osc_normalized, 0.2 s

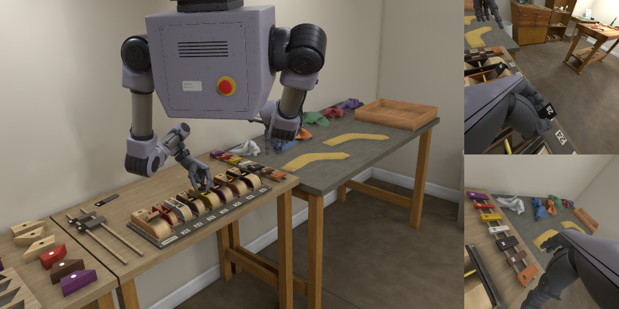R 628 -9 1017, -6 4 -100, 99 -11 -6, 96, tips 15 -12 123, 26 105 124, 5 106 125, -16 106 122, -40 102 103. L 294 201 974, -65 -25 -72, -59 76 28, 21, tips 17 -27 124, 22 -64 125, 5 -63 125, -12 -43 55, -28 -40 51. Base. Camera -1018 -349 1698, 88 28 -39, 28 -96 -6

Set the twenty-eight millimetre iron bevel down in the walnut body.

[0.000, 0.000, 0.000, 0.000, 0.000, 0.000, -1.00, 0.000, 0.000, 0.000, 0.000, 0.000, 0.000, 0.000, 0.000, 0.000, 0.000, 0.000, 0.000, 0.000, 0.000, 0.000, 0.019, 0.010, -0.023, -0.038, -0.073, 0.069, 0.87, 0.000, 0.000, 0.000, 0.000, 0.000, 0.000, 0.000, 0.000, 0.000, 0.000, 0.000, 0.000, 0.000, 0.000, 0.000, 0.000, 0.000, 0.000]
